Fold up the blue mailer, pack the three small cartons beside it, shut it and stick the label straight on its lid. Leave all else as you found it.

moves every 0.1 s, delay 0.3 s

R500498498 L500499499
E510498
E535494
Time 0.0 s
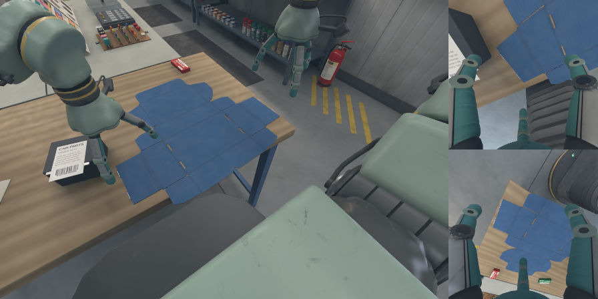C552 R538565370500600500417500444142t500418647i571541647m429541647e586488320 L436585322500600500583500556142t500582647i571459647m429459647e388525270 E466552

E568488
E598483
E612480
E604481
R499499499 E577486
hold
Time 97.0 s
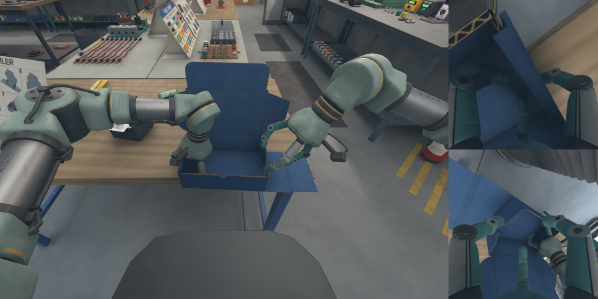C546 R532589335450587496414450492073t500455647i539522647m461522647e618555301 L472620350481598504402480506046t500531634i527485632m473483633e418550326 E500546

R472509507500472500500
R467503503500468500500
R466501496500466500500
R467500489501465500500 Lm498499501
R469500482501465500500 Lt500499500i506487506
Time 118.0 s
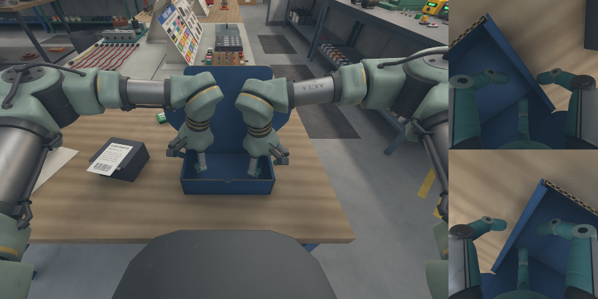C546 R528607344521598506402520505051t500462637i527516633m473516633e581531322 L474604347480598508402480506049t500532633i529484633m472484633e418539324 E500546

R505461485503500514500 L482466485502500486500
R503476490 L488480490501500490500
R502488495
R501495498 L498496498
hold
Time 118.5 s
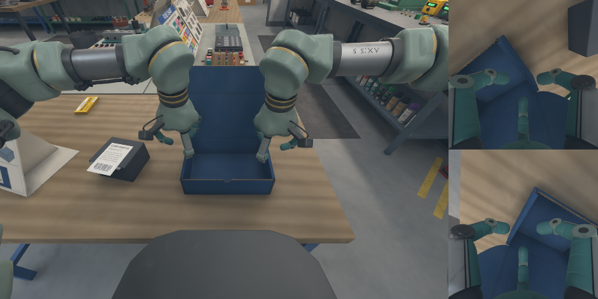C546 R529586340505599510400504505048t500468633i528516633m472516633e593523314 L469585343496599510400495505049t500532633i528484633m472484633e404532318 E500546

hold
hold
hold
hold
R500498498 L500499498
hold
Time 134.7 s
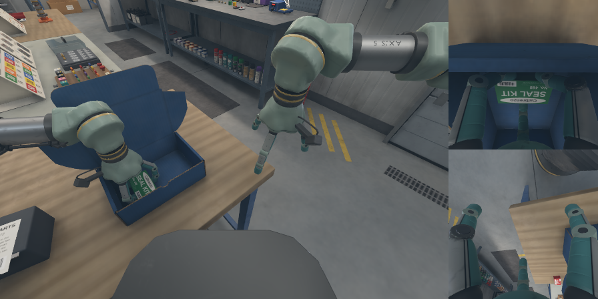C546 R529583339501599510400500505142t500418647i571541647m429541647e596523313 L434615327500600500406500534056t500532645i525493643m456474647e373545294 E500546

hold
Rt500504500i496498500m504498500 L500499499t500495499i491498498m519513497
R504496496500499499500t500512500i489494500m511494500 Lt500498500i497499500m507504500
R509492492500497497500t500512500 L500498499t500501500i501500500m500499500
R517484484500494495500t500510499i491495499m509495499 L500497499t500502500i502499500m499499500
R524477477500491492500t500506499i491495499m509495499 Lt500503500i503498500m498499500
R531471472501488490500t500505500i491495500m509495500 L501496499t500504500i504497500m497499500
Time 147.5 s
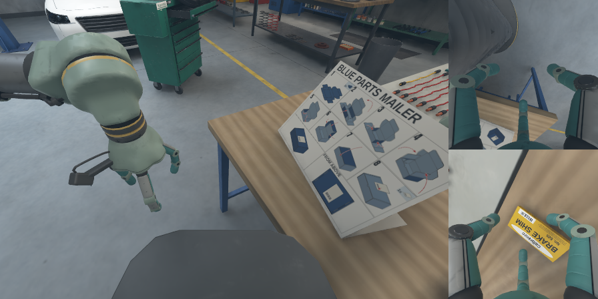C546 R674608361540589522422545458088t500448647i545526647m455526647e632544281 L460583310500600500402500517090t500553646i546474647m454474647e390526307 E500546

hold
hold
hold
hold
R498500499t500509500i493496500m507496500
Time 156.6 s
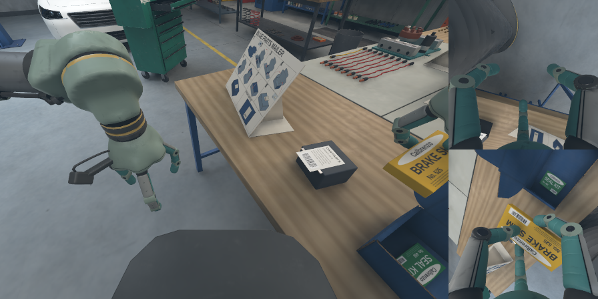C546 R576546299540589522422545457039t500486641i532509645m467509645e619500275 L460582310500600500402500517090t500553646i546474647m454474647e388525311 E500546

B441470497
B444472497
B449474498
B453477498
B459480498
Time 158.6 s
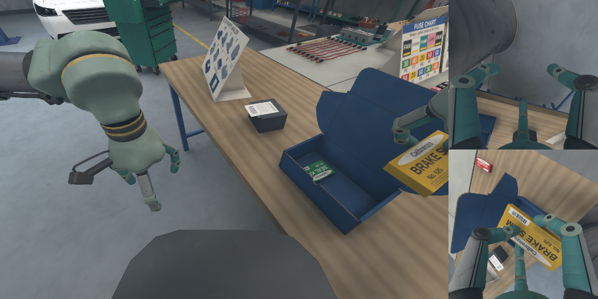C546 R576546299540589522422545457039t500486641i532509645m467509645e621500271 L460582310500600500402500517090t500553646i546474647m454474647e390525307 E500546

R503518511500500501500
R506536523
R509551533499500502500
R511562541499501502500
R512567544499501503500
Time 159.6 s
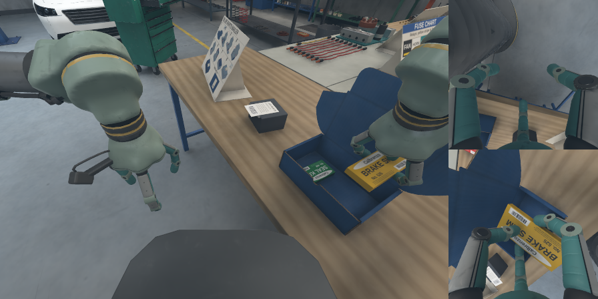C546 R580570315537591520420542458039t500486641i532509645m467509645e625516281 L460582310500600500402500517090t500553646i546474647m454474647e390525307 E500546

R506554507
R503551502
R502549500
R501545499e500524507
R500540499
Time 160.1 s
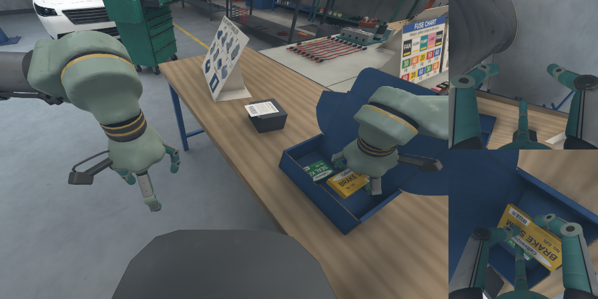C546 R584595325536591519419541457039t500486641i532509645m467509645e627531286 L460582310500600500402500517090t500553646i546474647m454474647e390525307 E500546

R500530499
R499519499
R500510499
hold
hold
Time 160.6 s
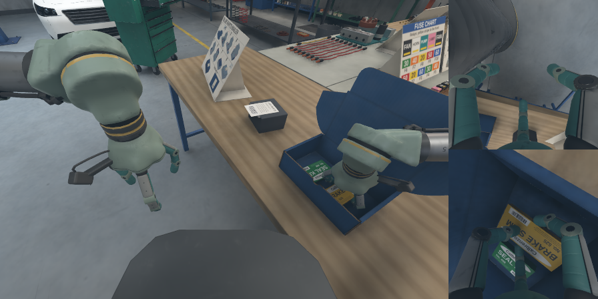C546 R585613325536591519419541458039t500486641i532509645m467509645e627541289 L460582310500600500402500517090t500553646i546474647m454474647e390525307 E500546

hold
Rt500499500i478495493m522494493
Rt500492502i485498496m515498496
Rt500478505i498506500m502506500
R500498500t500470505i508512501m493512501
Rt500476503i510514501m491513501
R499499499i510515501m490514501
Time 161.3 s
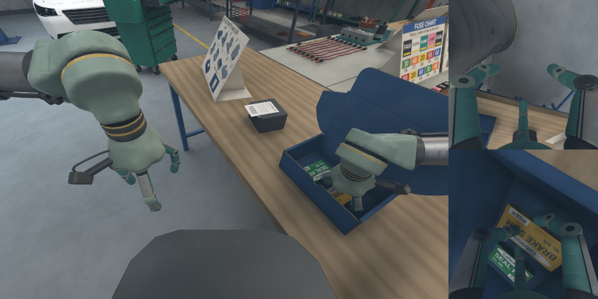C546 R585615325536591520419541457040t500484642i532508645m467509645e627542289 L460582310500600500402500517090t500553646i546474647m454474647e390525307 E500546

Ri509515501m490512501
Ri509513501m491512501
Ri508513501m493512501
Ri508514501m494513501
Ri507514501
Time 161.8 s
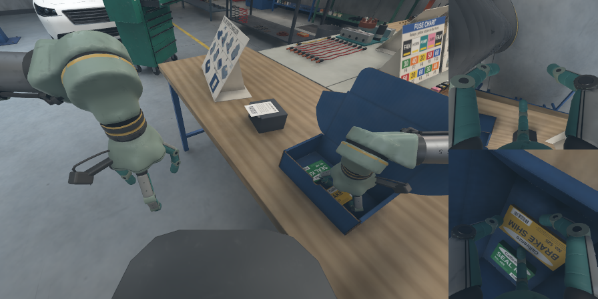C546 R585614325536591520419541458072t500454646i539517645m461518646e627542289 L460582310500600500402500517090t500553646i546474647m454474647e390525307 E500546

Ri507515501m494512501
Rm494512501
Ri506515501
hold
R499504497i506514501
Ri506514501
R500504497
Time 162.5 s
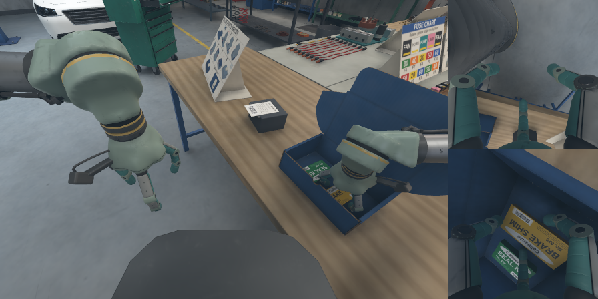C546 R585613326536591520419541458078t500453646i541522646m459523646e627542289 L460582310500600500402500517090t500553646i546474647m454474647e390525308 E500546

R500503497i505514501
R499499496
R497494496i505514501
R495484495
R493473495i504509500m498504500
R492460495i501500500m503495500
R491451493i496490500m505492500
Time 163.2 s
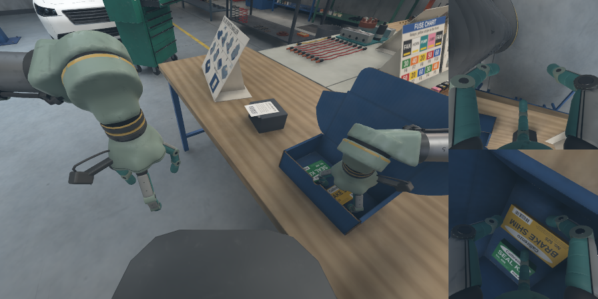C546 R585612325536591519419541457086t500453646i543529647m455531647e627541289 L460582310500600500402500517090t500553646i546474647m454474647e390525307 E500546

R492446492500501501500i495489499m505492499
R495444487499503502500i496491499
R502447475498509507500m501497500
R510452460496516512500
R518459445495522517500
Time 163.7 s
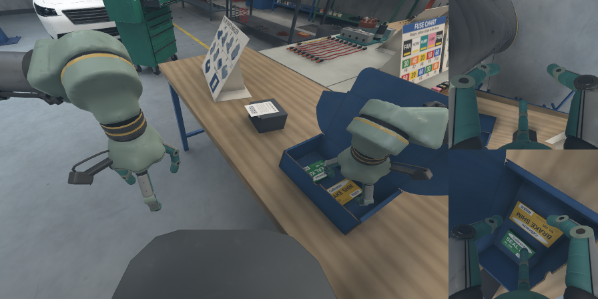C546 R582597323536591520419541458081t500453646i542527647m459525647e626534288 L460582310500600500402500517090t500553646i546474647m454474647e390525307 E500546

R524464436494526520500
R529470433494525520500
R535477436494520518500
R543489447496507511500
R550501458498495504500
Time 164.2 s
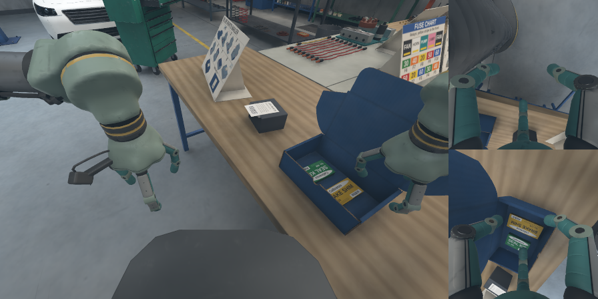C546 R587580306522597509406523477078t500453646i541524646m459523647e634530272 L460582310500600500402500517090t500553646i546474647m454474647e390525307 E500546

R556512468500484498500
R560517474501478494500e504545436
R564520477501474492500e499538430
R569521479502473490500e493524423
R572520486502475490500e489511432
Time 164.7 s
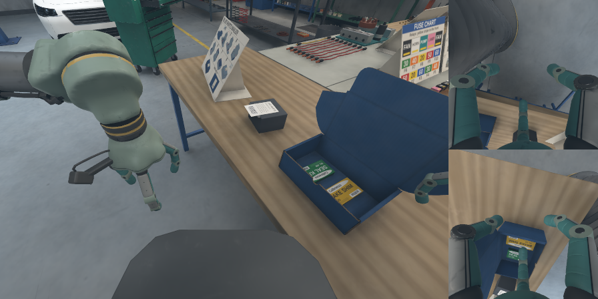C546 R602577289510599504402511481078t500453646i541524646m459523647e643546244 L460582310500600500402500517090t500553646i546474647m454474647e390525308 E500546

R571517502501482492500e492495454
R568514521500490495500e498485482
R565513539499498499500
R563513551499502501500
R562512557498505502500
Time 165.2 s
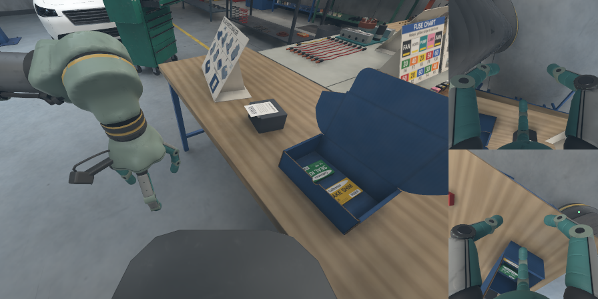C546 R629586284517598511415520451078t500453646i541524646m459523647e641557218 L460582310500600500402500517090t500553646i546474647m454474647e390526308 E500546

R561512558499505500500
R558512559500505498500
R554513561503503494500
R549515565506500489500
R545516567508497485500
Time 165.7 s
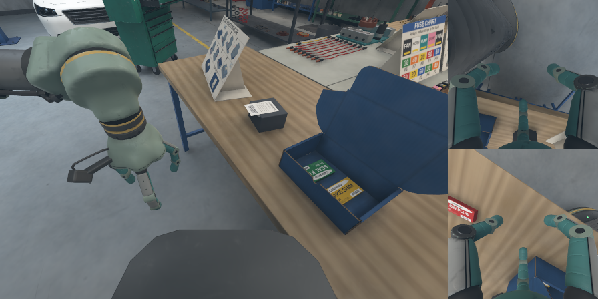C546 R651590301514599509414517452078t500453646i541524646m459523647e643550228 L460581310500600500402500517090t500553646i546474647m454474647e390525307 E500546

R543516569510495482500e494497549
R542517569511494481500e492498548
R541516568511494480500e490499549
R537516562510495481500e490503547
R530512551509496484500e491505540
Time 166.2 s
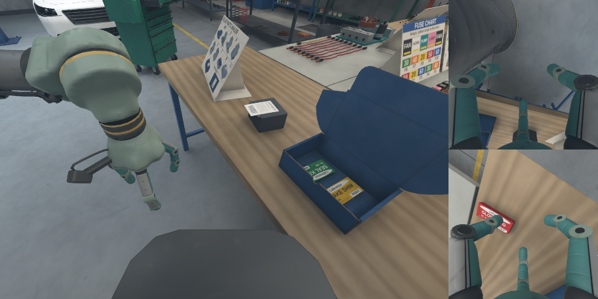C546 R672596328527595516417532454078t500453646i541524646m459523647e643549247 L460582310500600500402500517090t500553646i546474647m454474647e390525307 E500546

R521508537507497488500e493505530
R512504521
hold
hold
hold
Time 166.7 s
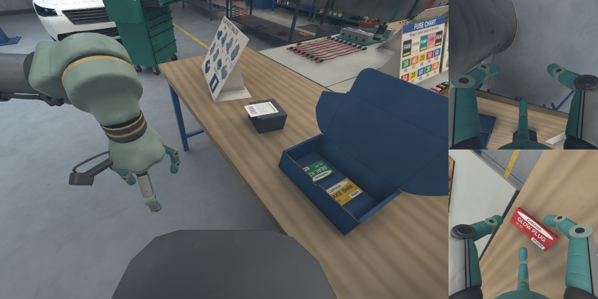C546 R685602349544585529428552454078t500453646i541524646m459523647e640550263 L460583310500600500402500517090t500553646i546474647m454474647e389526307 E500546

hold
R501505501
R503511502
R505518504
R505521505
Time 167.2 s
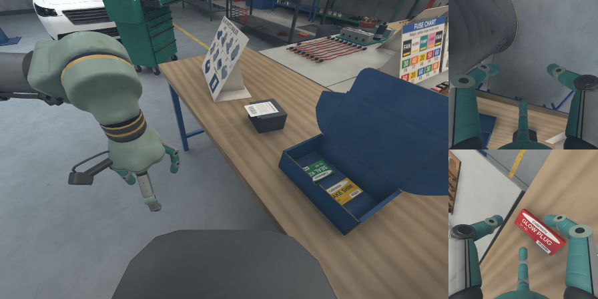C546 R686602350546584530430555454078t500453646i541524646m459523647e639551265 L460582310500600500402500517090t500553646i546474647m454474647e390526307 E500546

R504521504
R502518502
R500514500
R500510499
hold
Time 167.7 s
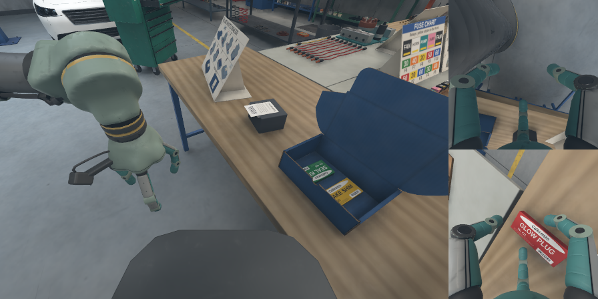C546 R688610352546584530430555454078t500453646i541524646m459523647e638553267 L460582310500600500402500517090t500553646i546474647m454474647e390526307 E500546

hold
hold
hold
R498501498t500508500i493496500m508496500
R497502498t500512500i489494500m511495500
R497502498t500512500m511495500
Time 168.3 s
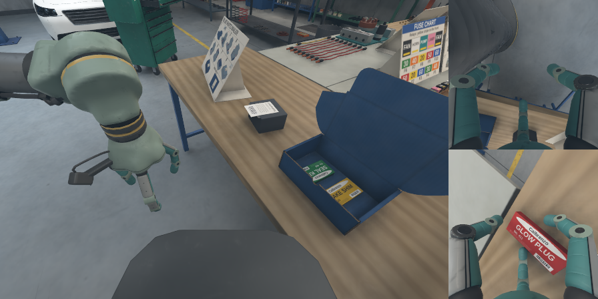C546 R688613352546584530430555454078t500453646i541523646m459523647e638554268 L460582310500600500402500517090t500553646i546474647m454474647e390526307 E500546

R497501498t500512500i489495500m511494500
R498501498t500512500i490495500m511494500
R498501497t500512500i490495500m499501500
Rt500500499i497500499m504500498
R498500498t500502498i491497497m511497496
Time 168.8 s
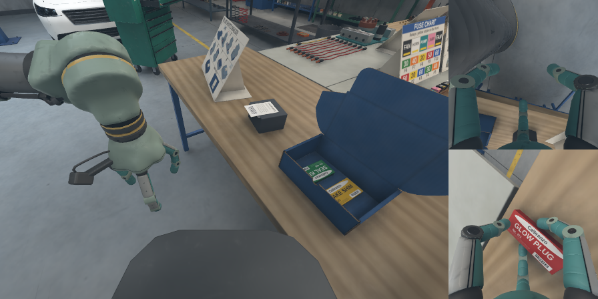C546 R687614352546584530430555454050t500469647i529516646m471516647e638554268 L460582310500600500402500517090t500553646i546474647m454474647e390526307 E500546

Rt500506496i485493493m520492493
Rt500512494i481491491m523490491
Rt500509496i480492492
Rt500504498
R498497499i480496493
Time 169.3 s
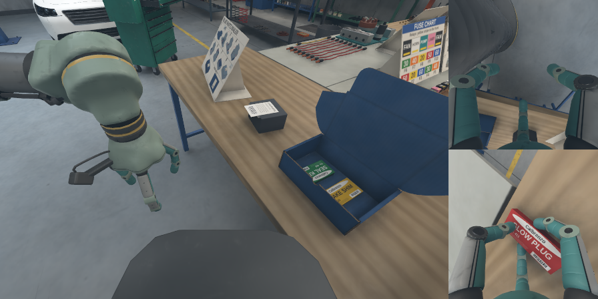C546 R687615351546584530430555454039t500478644i528511646m472511646e638555267 L460582310500600500402500517090t500553646i546474647m454474647e390526307 E500546

hold
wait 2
R498493498
R497487496
R494478493
R491470489499500501500
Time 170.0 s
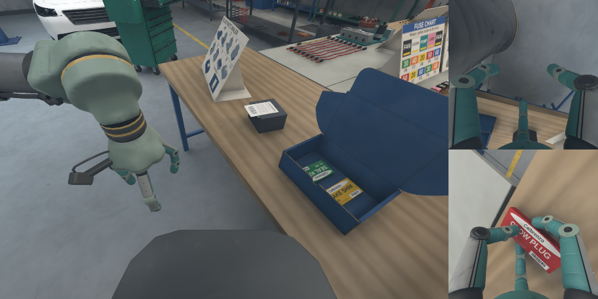C546 R687615351546584530430555454033t500485641i528509645m473508645e638555267 L460582310500600500402500517090t500553646i546474647m454474647e389526307 E500546

R484466479498501504500
R479466468496502507500
R471469454494503511500
R466473442491504515500
R461475434490505517500
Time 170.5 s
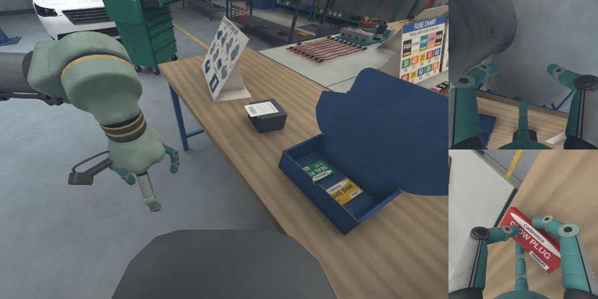C546 R685608349545584529429554454033t500484641i528509645m473508645e639552263 L460582310500600500402500517090t500553646i546474647m454474647e389526307 E500546

R459476430489506519500
R457477429489505518500
R456477430490504517500
R451480432492502512500e502505455
R447482435495499508500e499508451
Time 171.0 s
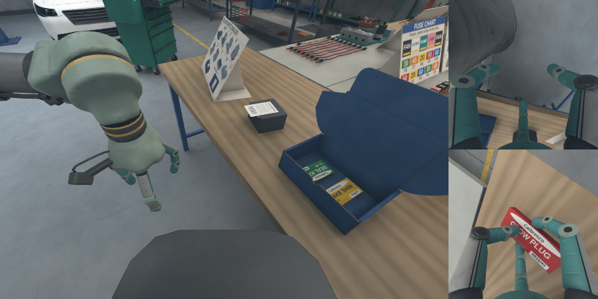C546 R671597326529594517418533454033t500484641i528509645m473508645e643549248 L460582310500600500402500517090t500553646i546474647m454474647e389526307 E500546

R442484437498496503500e496511449 Le501502501
R440485438500495500500m520496492
R438486440501494498500
R437487443501495498500
R435485454500500499500e494494473 Le500501501
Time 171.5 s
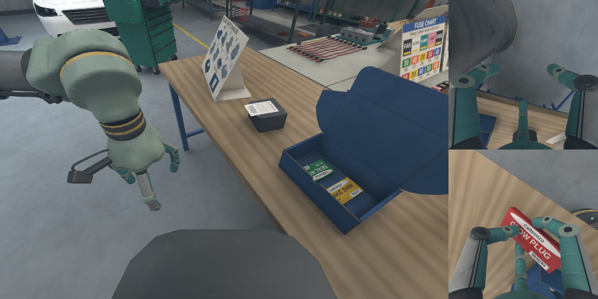C546 R651590301517598510414520452033t500484641i528509645m473508645e643551229 L460582310500600500402500517090t500553646i546474647m454474647e389525307 E500546

R432483468499506502500e499487497 Le501501501
R428480488498515505500e506482531
R425478505497523508500m520497493
R423476517496529510500
R423476523496530510500
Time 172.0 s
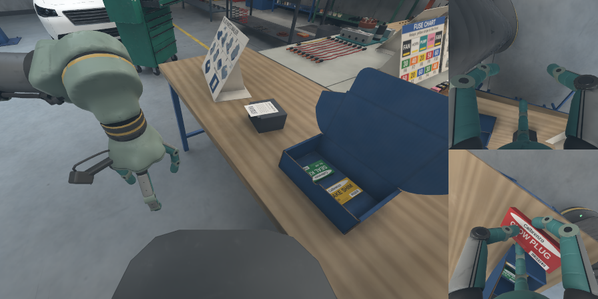C546 R628585284519598512415522452033t500484641i528508645m473508645e640552215 L460582310500600500402500517090t500553646i546474647m454474647e390526308 E500546

R427479528498526507500
R433484534499518502500
R444496544502504493500e478480601
R456507555505490484500e470474594
R465516563507479476500e463466586
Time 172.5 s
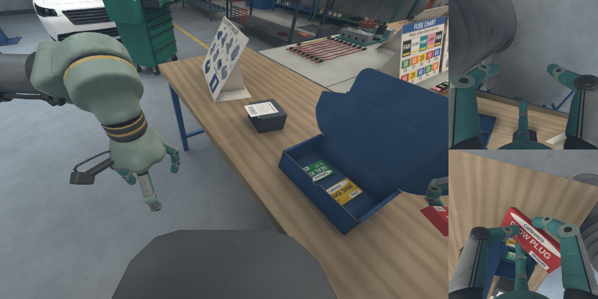C546 R600578290511599503402512483033t500484641i528508645m473508645e643546243 L460583310500600500402500517090t500553646i546474647m454474647e390526308 E500546

R472521566508473473500e458463576
R479525561507473474500e460469563
R486528552506477478500e465476548
R494527537505484485500e476486530
R500523522e487493515
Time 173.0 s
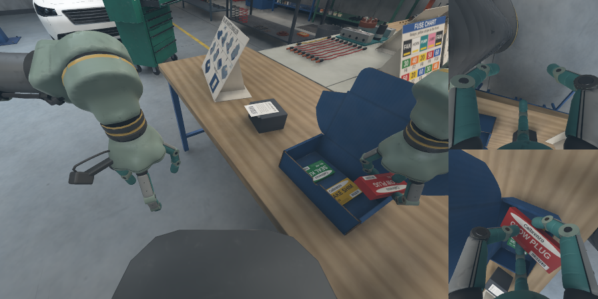C546 R586581309529595511409531473033t500484641i528508645m473508645e633536278 L460582310500600500402500517090t500553646i546474647m454474647e390526307 E500546

R502515510502495496500e496498506
R502508503501498499500e498500502
hold
hold
hold
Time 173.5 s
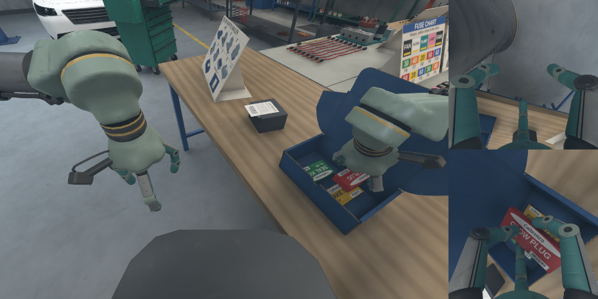C546 R584590324545586524425551457033t500485641i528509645m473508645e624530290 L460582310500600500402500517090t500553646i546474647m454474647e390526307 E500546

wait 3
R501499499
hold
Ri480496493
hold
hold
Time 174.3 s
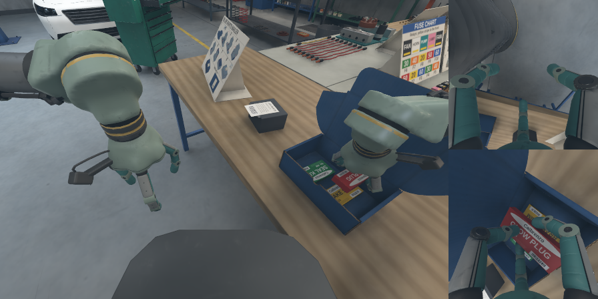C546 R584591325545586524425551457033t500485641i528509645m473508645e624530290 L460582310500600500402500517090t500553646i546474647m454474647e390526307 E500546

R499503499
R500508499
R500519499
R501527499
R501534499
R502537499
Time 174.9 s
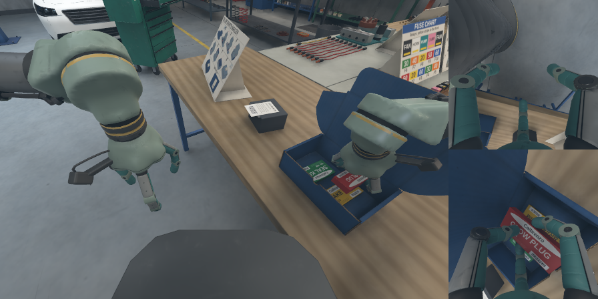C546 R584593325545586524425551457033t500485641i528508645m473508645e624531290 L460582310500600500402500517090t500553646i546474647m454474647e390526307 E500546

R501535500
R501530500
R500522500
R500514499
hold
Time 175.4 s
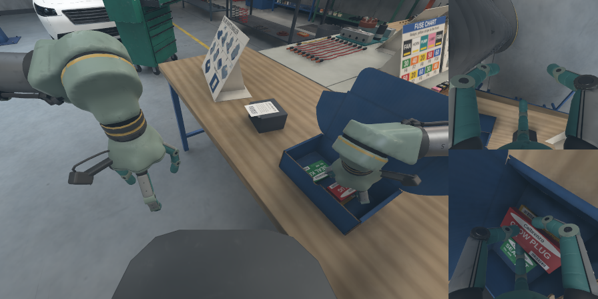C546 R585606325545586524425551457033t500485641i528508645m473508645e624538292 L460582310500600500402500517090t500553646i546474647m454474647e390526307 E500546

hold
hold
hold
Ri490498497m510498497 L499497501501504500500t500492500i492504500m507504500
Ri499500500m501500500 L497495504502509499500t500488500i489506500m510506500
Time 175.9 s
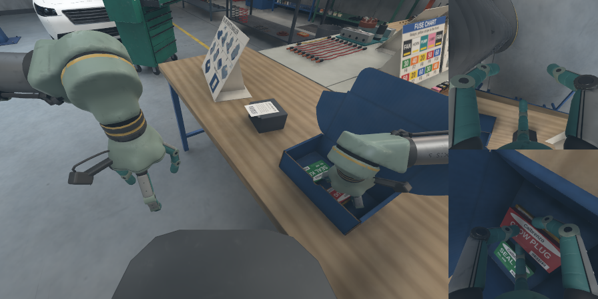C546 R585611325545586525425551457033t500485641i528509645m473508645e624542293 L460582310500600500402500517090t500553646i546474647m454474647e390526307 E500546

Rt500498500i501501500m499501500 L495492508505518499500t500488500i489506500m510506500
Rt500497500i502502500m498502500 L493489512507526498500t500488500i489506500m510506500
R499498499t500495501i503502500m497502500 L491487515509533498500t500488500i489506500m511506500
Rt500488503i506507501m494507501 L490486517509537498500t500488500i489506500m511506500
Rt500481504i511511501m489511501 L489485518509538498500t500498500i496502499m505503499
R499498499t500482504i506510501m491513501 L489485519509538498500t500493498i490506497m511506497
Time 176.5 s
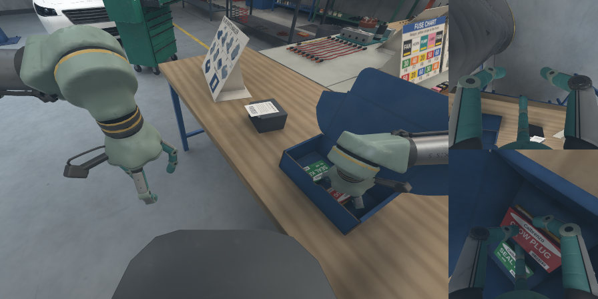C546 R585611325545586525425551457036t500483641i530509645m471508645e624542293 L459581312501600503405500531064t500540646i535480647m464480647e388525306 E500546

R499496499t500487503i502506501m497507501 L489485519510538498500t500499499i498501499m503502499
R499492499 L490485519510539497500t500492498i492505497m508505497e481499480
R497485498t500497501m502500500 L490485519510539497500t500500501i502499501m498499501
R495476497t500498500i499500500 L490485519510539497500t500498500i497502500m504502499
R493464495 L489485519510539498500t500503501i504498502m496498502
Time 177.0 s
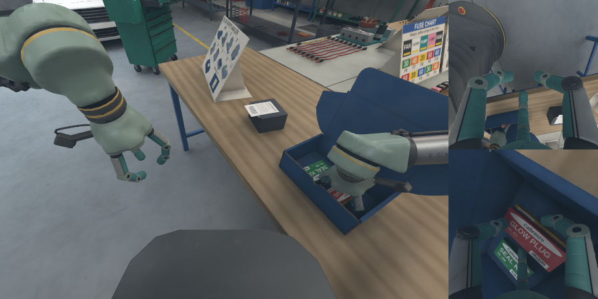C546 R585611325545586524425551457067t500462646i538520646m462521646e624542293 L455575319508599513431496572037t500528645i522487645m478487645e382523299 E500546

R491453494t500499500 L489485519510539498500t500502501
R488442494499499500500 L489485519510538498500
R484435495498496502500 L489485519510538497500
R474436499493490506500 L489485519510539497500
R463441503488483511500 L489485519510539497500
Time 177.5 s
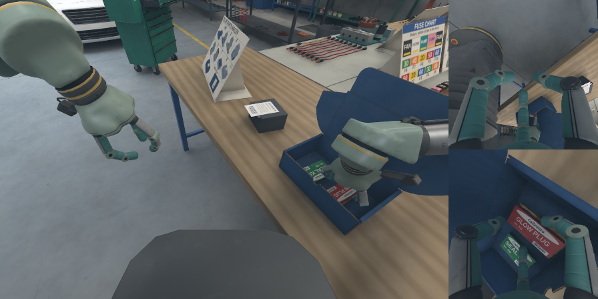C546 R583601324545586525425551457068t500458646i537521647m463521646e623536293 L452570327520596518475487596037t500527646i523487646m477487646e375524292 E500546

R452448508483475515500 L490485520510539498500
R445452512480470519500 L490485520510539498500
R442455514479468520500 L490485520510538498500
R442458514479468521500 L491485519510536497500
R450465512482472518500 L492487515508530498500
